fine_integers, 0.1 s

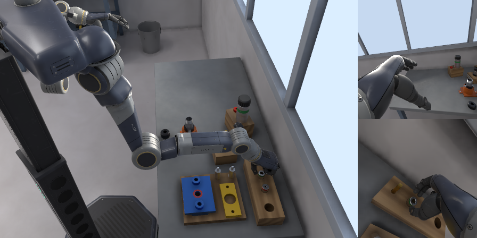R 467 -541 95, 0 0 -100, 81 -58 0, 34, tips 15 22 124, 24 72 125, 6 70 126, -10 40 66, -22 39 59. L 402 230 381, 21 -61 -76, -87 23 -43, 96, tips 15 12 123, 21 -106 124, 4 -106 125, -13 -107 122, -28 -104 102. Base. Camera -222 -862 1085, 47 53 -71, 73 -68 -3
46655,-54101,9499,27918,14296,-7,3352,1534,2223,12441,2367,7176,12514,628,6974,12566,-985,4013,6599,-2152,3929,5925,40239,22987,38138,15547,-23201,9930,9600,1502,1196,12309,2112,-10564,12424,397,-10617,12530,-1257,-10691,12154,-2815,-10436,10223,0,0,0

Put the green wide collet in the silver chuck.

46676,-54101,8650,27910,14288,-3,2533,1534,2621,12441,2367,6766,12515,628,6363,12567,-988,4020,6529,-2128,3926,5901,40231,22996,38144,15550,-23197,9948,9600,1501,1195,12310,2112,-10562,12425,397,-10616,12531,-1257,-10691,12154,-2816,-10435,10223,6,3,4
